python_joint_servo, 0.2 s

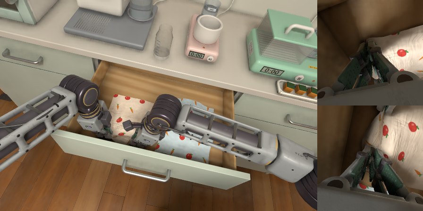R joints 75 -19 -89 61 -103 73 -9, 451 342 707, 0 27 -96, 100 -3 -1, 9. L joints 104 90 -118 109 95 -73 -73, 453 466 709, 0 -17 -99, 100 -1 1, 3. Torso joints 165. Camera 188 304 1354, 55 -1 -83, 18 -98 13
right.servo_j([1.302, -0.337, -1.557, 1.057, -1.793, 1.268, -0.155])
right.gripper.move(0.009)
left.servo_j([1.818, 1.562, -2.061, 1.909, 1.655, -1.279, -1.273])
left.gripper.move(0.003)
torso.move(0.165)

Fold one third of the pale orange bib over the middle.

right.servo_j([1.294, -0.326, -1.557, 1.064, -1.786, 1.264, -0.177])
right.gripper.move(0.004)
left.servo_j([1.815, 1.577, -2.058, 1.923, 1.647, -1.284, -1.271])
left.gripper.move(0.006)
